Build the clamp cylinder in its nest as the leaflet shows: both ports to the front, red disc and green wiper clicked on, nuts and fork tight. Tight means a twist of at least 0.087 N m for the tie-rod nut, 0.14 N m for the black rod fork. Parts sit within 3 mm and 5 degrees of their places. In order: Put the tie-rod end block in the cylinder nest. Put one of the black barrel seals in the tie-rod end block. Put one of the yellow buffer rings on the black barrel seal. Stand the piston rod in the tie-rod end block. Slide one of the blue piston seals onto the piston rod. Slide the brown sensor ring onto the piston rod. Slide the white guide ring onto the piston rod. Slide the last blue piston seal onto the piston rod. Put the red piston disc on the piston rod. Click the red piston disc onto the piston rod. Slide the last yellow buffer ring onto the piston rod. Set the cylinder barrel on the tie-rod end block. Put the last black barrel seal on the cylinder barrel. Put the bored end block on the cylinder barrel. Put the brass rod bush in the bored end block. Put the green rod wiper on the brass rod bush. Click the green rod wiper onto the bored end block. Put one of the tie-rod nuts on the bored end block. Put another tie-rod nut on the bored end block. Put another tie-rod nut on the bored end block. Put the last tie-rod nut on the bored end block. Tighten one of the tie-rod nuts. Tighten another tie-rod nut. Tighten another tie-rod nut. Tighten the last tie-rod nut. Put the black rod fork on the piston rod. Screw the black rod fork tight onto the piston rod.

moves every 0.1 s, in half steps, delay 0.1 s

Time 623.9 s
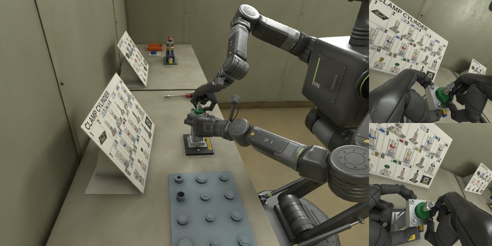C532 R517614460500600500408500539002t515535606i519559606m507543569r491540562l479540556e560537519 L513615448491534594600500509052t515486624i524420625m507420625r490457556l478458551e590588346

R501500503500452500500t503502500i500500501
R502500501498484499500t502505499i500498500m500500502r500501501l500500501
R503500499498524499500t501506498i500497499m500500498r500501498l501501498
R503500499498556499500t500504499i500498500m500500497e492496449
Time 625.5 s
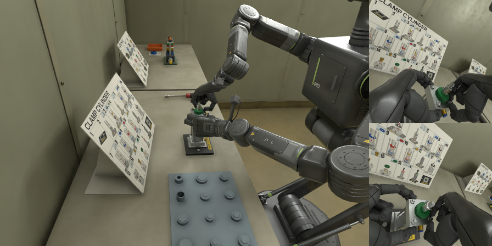C532 R517614460500600500408500539002t517534605i519559606m507543570r490541563l478540557e560537520 L513615448491534594600500509052t516486624i524420625m507420625r490457556l478458551e590588346

R501500503499452502500i499502502
hold
R502500501t500501500
hold
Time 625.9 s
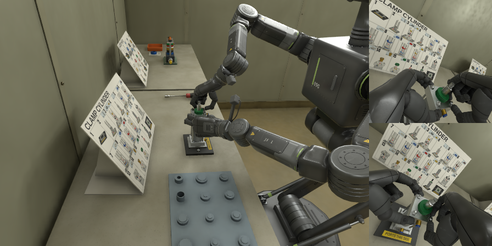C532 R517614460499600500400499510003t516534606i518560607m507543570r490541563l478540557e562537530 L513615448491534594600500509052t516486624i524420625m507420625r490457556l478458551e590588346

hold
R499500502t501504500i500496501m499501504r500499504l501499503
hold
R499502502501504498500i500496501
R501502503501514498500t501498500i500499500e498494484
R501502503501536498500t502502498i501497498m500500499r500500499l500501499
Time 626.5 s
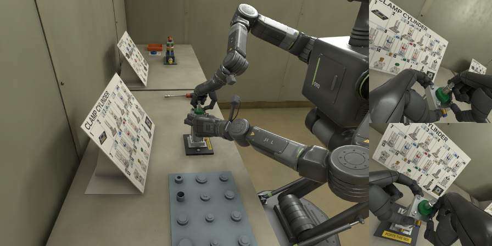C532 R517613460499600500401499510000t516536607i518558608m506544574r490540566l479539560e562537530 L513615448491534594600500509052t516486624i524420625m507420625r490457556l478458551e590588346

R502502501500558500500m500500498r500501498l500501498
R502502501500570500500t501504498i500497499r500500497
R502502501500572500500i500497499m500500498r500500498l500500498e491506435
R502502501500572500500i500496499r500500498
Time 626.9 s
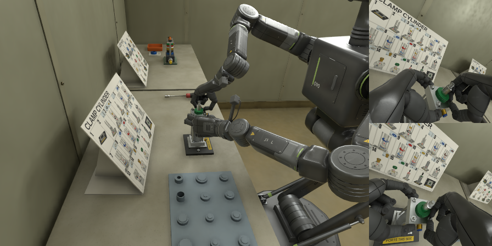C532 R517614460500600500409500541000t517535606i519557607m506544572r490540565l479540558e560537522 L513615448491533594600500509052t516486624i524420625m507420625r490457556l478458551e590588346

R504502502500574500500t501505498m500500498
R504500502500574500500r500501498l500500499
R504500500501570498500
R504500500501546498500t500501499i500499499m500500501r499500500
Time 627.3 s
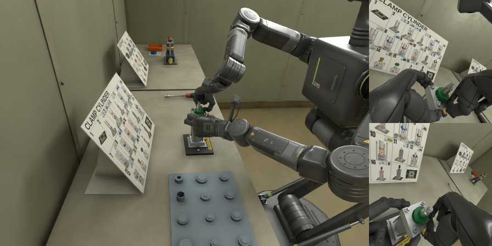C532 R517614460500600500439500579000t516535606i519557607m506544570r490540563l478539557e559540510 L513615448491533594600500509052t516486624i524420625m507420625r490457556l478458551e590588346

R504502502500522500500t500499500i500500499r500499501l500500501
R506502502500506500500t501498500i500501499
R506500502500496500500t501497501i500502500e502494496
R503500503500464500500e503486523
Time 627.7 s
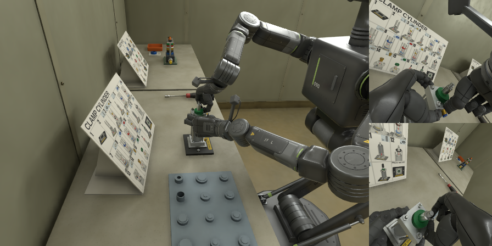C532 R517614460500600500456500590001t516535605i519558607m506544571r490540563l478539557e558542506 L513615448491533594600500509052t516486624i524420625m507420625r490457556l478458551e590588346

R501500503500430500500
R500500504500410500500e507480570
R500500504498406499500i499502501
R499500502498404499500t499499500e513486582
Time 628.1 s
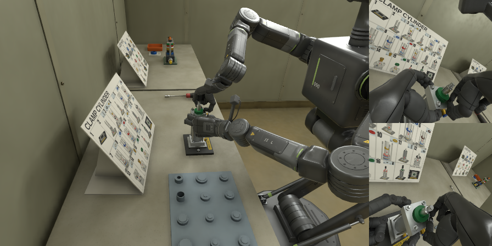C532 R517614460500600500425500566003t517533606i519559606m506544571r490540563l478539557e559539514 L513615448491534594600500509052t516486624i524420625m507420625r490457556l478458551e590588346

R499500502500408500500t500502501i499500502m500500503r500500503l501500502
R501500503500438500500t500504501i500497502
R501500503498474499500
R502502501498498499500t501504500i501496501
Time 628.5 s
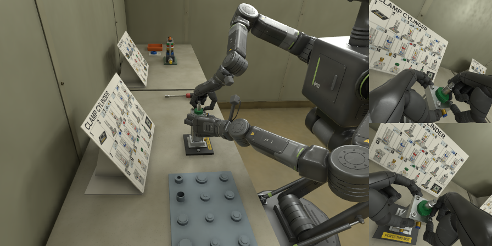C532 R517614461500600501401500512002t517534607i518559607m506543573r490540565l479539559e562537529 L513615448491534594600500509052t516486624i524420625m507420625r490457556l478458551e590588346

R502502501500512500500t501498499i501495500
R502502501500536500500t501501498i500497499
R503504499500558500500t501503498i500497498m500500499r500501499l500500499e490498446
R504504500500570500500t500505498m500500498r500501498l500500498
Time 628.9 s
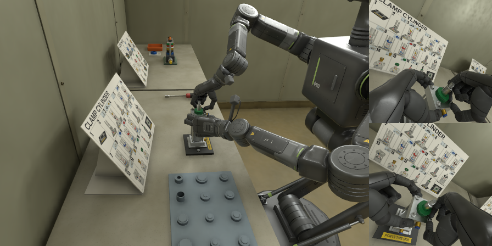C532 R516613461500600500402500519001t517534606i519556608m506544574r490540566l479539559e561537528 L513615448491534594600500509052t516486624i524420625m507420625r490457556l478458551e590588346

R506502501500572500500t501506498i501495498m500500497r500500497
R506502502501574498500i501494497m500500497r500500497l500500498
R504502502501574498500t502506498m500500497l500500498e492518438
R504502500500572500500t502507497i501493496r499501498
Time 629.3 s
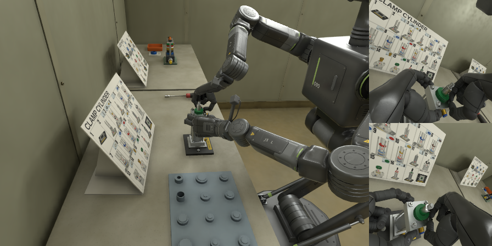C532 R517614460500600500422500562000t517535606i519556608m506544571r491540563l479539557e559538516 L513615448491533594600500509052t516486624i524420625m507420625r490457556l478458551e590588346

R504502500500568500500t501505498i501495498
R504502500500548500500t500502499i500498499m500500501r500500501
Rt500499500i500501500l500500501
Rt501498500i500501500
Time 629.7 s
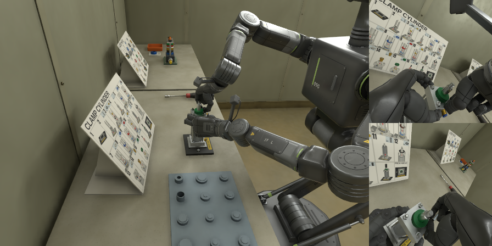C532 R517614460500600500454500589000t516535606i519556608m506544569r490541561l478540556e558542507 L513615448491533594600500509052t516486624i524420625m507420625r490457556l478458551e590588346

R506502502500496500500t501497501i500502500
R504500502500464500500t500497501e503486523
R503500503500430500500i499502501
R500500504500410500500t500499500i499502501e508474567
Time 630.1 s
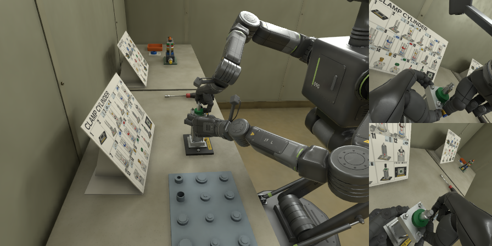C532 R517614460500600500448500585003t517533606i519558607m506544570r490541563l478540557e559541508 L513615448491533594600500509052t516486624i524420625m507420625r490457556l478458551e590588346

R500500504500406500500
R499500502500404500500
R499500502500408500500t500501500i500502501e514496580
R501500503498440499500
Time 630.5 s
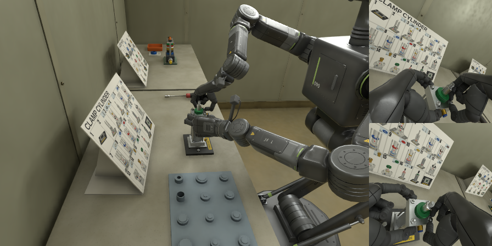C532 R517614460500600501407500537005t517532606i518559607m506544570r490541563l478540557e560537523 L513615448491533594600500509052t516486624i524420625m507420625r490457556l478458551e590588346

R501500503498476499500
R502500501i499501501
hold
hold
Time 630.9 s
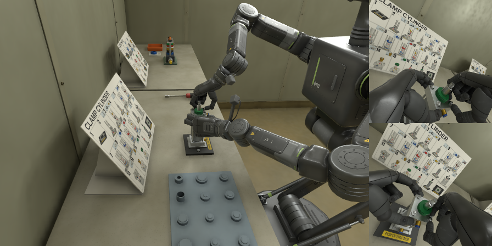C532 R517614461500600500400500510004t517533606i518560607m506544570r490541563l478540557e562537530 L513615448491534594600500509052t516486624i524420625m507420625r490457556l478458551e590588346

R501476507i500501502
R499452513500500500500
R496444516500488500500i500501500m500500501r500500501l500500501
R494458515500476500500m500500502r500500502
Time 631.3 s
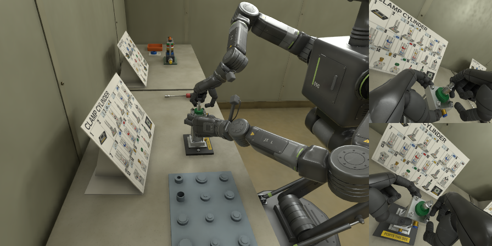C532 R516609461500600500400500510005t517533606i518561609m506544570r490541563l478540557e563535531 L513615448491533594600500509052t516486624i524420625m507420625r490457556l478458551e590588346

R492472509500466500500t501500500m500500503l500500502
R491484505500462500500r500500502
R491492501498460499500m500500502l501500501e508506527
R492496499498460499500l501500501
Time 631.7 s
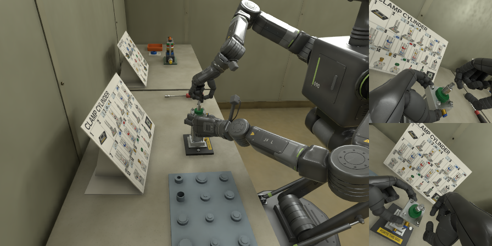C532 R515603463500600501401500488005t517533606i518562608m506544573r490541565l478539558e565534539 L513615448491534594600500509052t516486624i524420625m507420625r490457556l478458551e590588346

R493496497499462502500
R492498499499462502500
R491496496500460500500
R493496497498462499500
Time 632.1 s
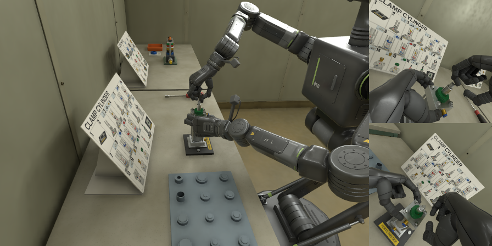C532 R513603462500600500408500461005t518533606i518562608m506544574r490541566l479539559e566536543 L513615448491534594600500509052t516486624i524420625m507420625r490457556l478458551e590588346

R493498497498462499500
R492498499500460500500
R492498499500460500500
R493498497499460502500e495520502 Lm498518496
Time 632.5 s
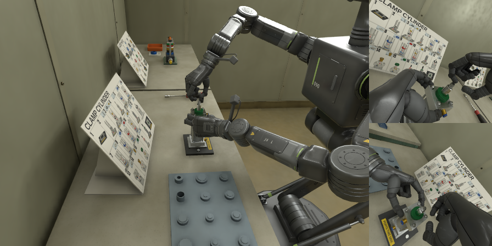C532 R511603462501600500422501438005t518533606i518562608m506544574r490541566l479539559e566541546 L513615448491534594600500509052t516486624i524420625m507420625r490457556l478458551e590588346

R493498497499460502500
R493496497500460500500
R493498497500460500500
R493500497500460500500
